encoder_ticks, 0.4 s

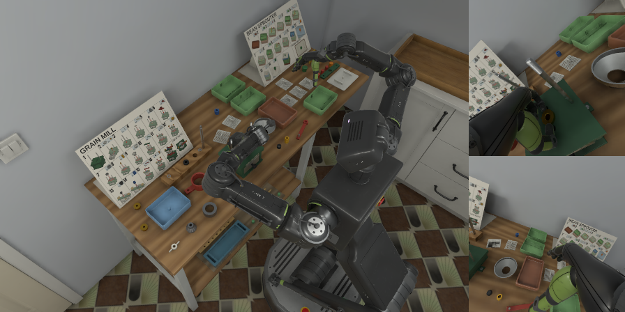R joints 125 73 -87 111 -87 87 -125, 435 -313 316, 4 25 -97, 98 -18 0, 96, tips 15 -12 123, 21 106 124, 4 106 125, -13 107 122, -28 104 102. L joints 106 19 -110 105 63 -70 94, 500 10 79, -2 0 -100, -100 2 2, 16, tips 17 -25 107, 17 -67 109, 6 -45 63, -10 -43 56, -22 -42 51. Torso joints 341. Base. Camera -91 690 1287, 40 -43 -81, -75 -67 -1
3472,2881,1063,3310,1057,3038,620,96,15,-12,123,21,106,124,4,106,125,-13,107,122,-28,104,102,3255,2260,793,3240,2768,1250,3113,16,17,-25,107,17,-67,109,6,-45,63,-10,-43,56,-22,-42,51,341,0,0,2048

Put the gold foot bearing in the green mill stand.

3472,2880,1063,3310,1057,3039,621,96,15,-12,123,21,106,124,4,106,125,-13,107,122,-28,104,102,3253,2267,793,3247,2762,1256,3120,27,16,-18,107,16,-77,108,6,-44,71,-10,-41,62,-22,-41,55,341,0,0,2048
